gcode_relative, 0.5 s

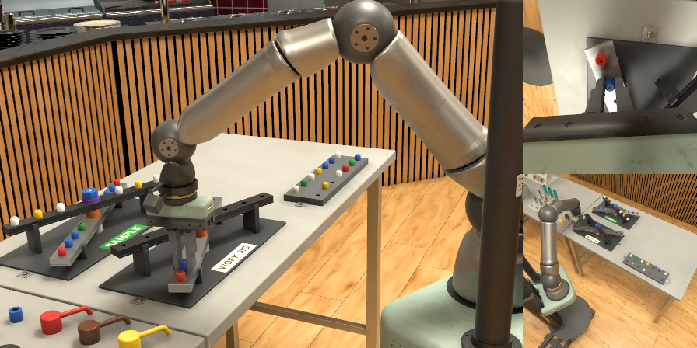R 389 424 860, 0 0 -100, 79 62 0, 15. Base. Camera -646 965 1422, 78 -54 -33, -58 -81 -4

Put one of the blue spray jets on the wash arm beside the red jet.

G91 G1 X-0.1 Y-0.1 Z-2.6 A0.0 B0.0 C0.0 S29.6
